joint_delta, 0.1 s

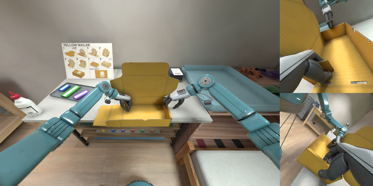R joints 53 41 -42 84 98 -78 -61, 493 -187 989, 2 17 -99, 5 98 17, 32, tips 15 23 124, 21 71 126, 4 69 124. L joints 54 17 -42 63 76 -74 -35, 532 82 917, -24 -14 -96, -46 89 -2, 0, tips 15 -38 124, 21 -52 126, 5 -51 123. Torso joints 366. Base. Head 0 42. Camera 129 0 1429, 74 0 -67, 0 -100 0

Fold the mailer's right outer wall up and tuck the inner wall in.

R501494493486493498497501t500500500i501499499m500503503 L495492498469503502483500t501488495i499509496m500501501 T499 B500500500 E501500
